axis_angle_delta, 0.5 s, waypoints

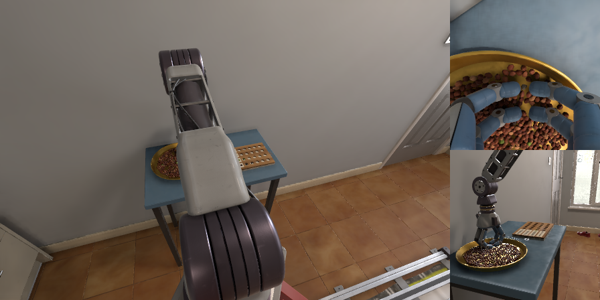R 624 -527 4, -1 5 -100, -98 -20 0, 10, tips 18 -13 132, 18 13 131, -18 12 131, -18 -12 131. Head -69 42. Camera 173 112 706, 27 -70 -66, -93 -36 0

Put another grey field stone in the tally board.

position: 0.0 0.0 -0.3; rotation: 0.76 0.59 -0.26 0.1; gripper: 0.1; thumb: 0.0 0.5 -0.1; index: 0.0 -0.7 0.0; middle: 0.0 -0.5 0.0; ring: 0.0 0.5 0.0
